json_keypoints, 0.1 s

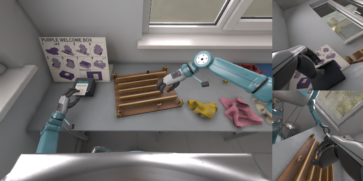R 441 -158 938, -1 11 -99, -11 99 11, 20, tips 15 29 124, 21 64 125, 4 64 125. L 467 356 858, 83 -34 -44, -47 0 -88, 27, tips 15 -26 124, 21 -68 125, 4 -67 125. Base. Head 0 56. Camera 115 0 1427, 56 0 -83, 0 -100 0
{"right": {"points": [442.0, -170.2, 1057.2, 443.1, -177.4, 935.7, 438.8, -137.8, 940.0], "thumb": [15.2, 29.1, 124.4], "index": [21.4, 64.1, 125.3], "middle": [4.3, 64.3, 125.2]}, "left": {"points": [367.3, 397.4, 910.4, 456.1, 356.5, 837.1, 477.9, 356.4, 878.5], "thumb": [15.4, -25.8, 124.0], "index": [20.7, -68.0, 125.0], "middle": [3.9, -67.2, 125.1]}, "base": [0.0, 0.0, 0.000], "head": [0.000, 0.980]}

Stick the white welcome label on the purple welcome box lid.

{"right": {"points": [441.6, -169.9, 1057.3, 442.8, -177.3, 935.9, 438.4, -137.4, 940.1], "thumb": [15.3, 28.9, 124.5], "index": [21.7, 64.6, 125.6], "middle": [4.3, 63.8, 125.5]}, "left": {"points": [367.0, 397.6, 910.5, 457.2, 356.6, 839.8, 476.2, 356.6, 875.9], "thumb": [15.4, -28.7, 124.0], "index": [20.6, -64.1, 125.0], "middle": [3.8, -62.4, 125.1]}, "base": [0.0, -0.1, 0.000]}
